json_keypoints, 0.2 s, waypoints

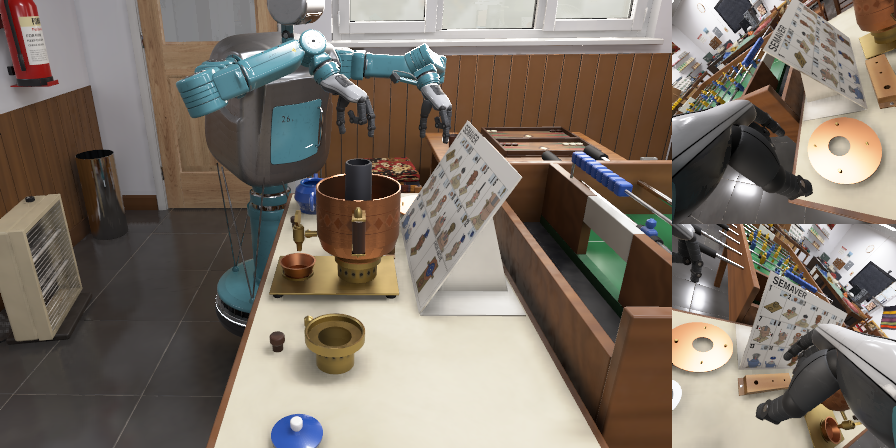R 556 -137 236, 5 9 -99, 99 8 6, 50, tips 15 3 124, 15 92 125, 6 44 75. L 603 121 184, 1 -10 -99, -98 18 -3, 50, tips 15 -3 125, 15 -91 126, 6 -44 74. Base. Camera 1427 -1041 529, -66 63 -40, 69 72 -1
{"right": {"points": [549.5, -147.6, 355.5, 521.2, -139.7, 234.1, 590.5, -133.9, 238.2], "thumb": [15.1, 3.1, 124.4], "index": [14.9, 91.5, 125.1], "middle": [6.0, 43.9, 74.5]}, "left": {"points": [601.8, 133.5, 303.7, 568.9, 127.6, 183.2, 637.6, 114.8, 185.4], "thumb": [15.3, -2.6, 124.8], "index": [15.1, -91.4, 125.9], "middle": [6.5, -43.7, 74.1]}, "base": [0.0, 0.0, 0.000]}

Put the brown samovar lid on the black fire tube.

{"right": {"points": [559.8, -121.4, 312.6, 536.6, -104.1, 192.4, 596.0, -108.7, 195.0], "thumb": [15.1, 9.2, 124.4], "index": [14.9, 87.3, 125.6], "middle": [6.0, 43.9, 73.5]}, "left": {"points": [638.5, 125.4, 270.4, 606.6, 116.1, 151.1, 664.9, 97.7, 152.6], "thumb": [15.3, -10.7, 124.5], "index": [15.3, -83.4, 125.5], "middle": [6.5, -43.7, 73.1]}, "base": [0.0, -0.1, 0.000]}
